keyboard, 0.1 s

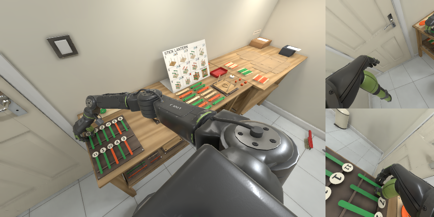R -394 585 318, -4 100 -3, -82 -5 -57, 14, tips 15 32 124, 24 61 125, 6 62 125, -10 40 66, -22 39 60. L -568 262 -174, 0 100 0, 66 0 -75, 96, tips 15 12 123, 21 -106 124, 4 -106 125, -13 -107 122, -28 -104 102. Base. Head -41 48. Camera 605, 0 74 67, 100 0 0

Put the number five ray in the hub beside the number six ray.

R> f1 x1
